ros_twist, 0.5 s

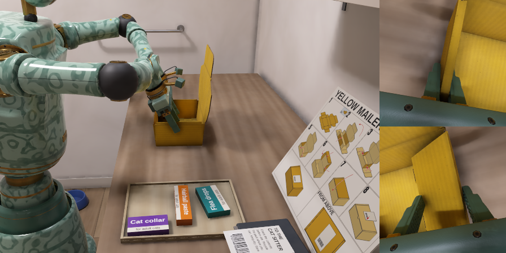R 539 -59 69, 45 5 -89, -6 -99 -9, 61. L 553 150 34, 46 -1 -89, -5 -100 -1, 9. Base. Camera 472 -1164 542, 9 91 -40, 100 -10 1

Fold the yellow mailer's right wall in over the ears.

right_twist: {linear: {x: 0.005, y: 0.002, z: 0.021}, angular: {x: 0.56, y: 0.19, z: 0.05}}
right_gripper: {position: 0.076}
left_twist: {linear: {x: 0.000, y: 0.000, z: 0.000}, angular: {x: 0.00, y: 0.00, z: 0.00}}
left_gripper: {position: 0.004}
cmd_vel: {linear: {x: 0.000, y: 0.000}, angular: {z: 0.000}}
